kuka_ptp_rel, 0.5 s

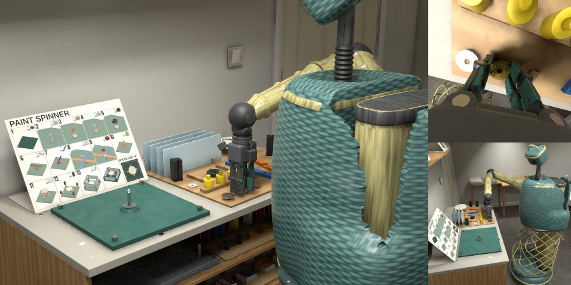R joints 106 42 68 133 91 74 -99, 514 -81 33, -1 0 -100, 14 -99 0, 36. Torso joints 612. Base. Camera -879 1062 731, 77 -57 -29, -60 -80 -1

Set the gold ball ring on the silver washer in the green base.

PTP_REL {A1 0.82, A2 0.04, A3 0.49, A4 0.18, A5 1.11, A6 0.36, A7 -0.07}
GRIP(30.3)
